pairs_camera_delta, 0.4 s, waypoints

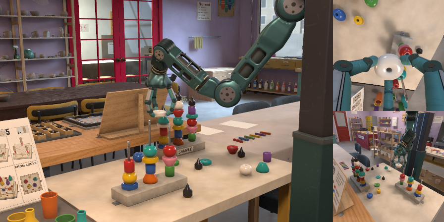R -28 3 1465, 2 98 19, 36 17 -92, 49, tips 0 -31 151, 29 17 152, -29 17 152. Base. Camera 549, -1 -98 -19

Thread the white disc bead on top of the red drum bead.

position x=-52 y=-6 z=-88 rotation rx=-0.4 ry=-6.4 rz=-1.2 grip=-15 thumb thumb_x=+0 thumb_y=+29 thumb_z=-14 index index_x=-38 index_y=-21 index_z=-24 middle middle_x=+38 middle_y=-22 middle_z=-24 | base forward=+0 left=+0 turn_left=+0.0
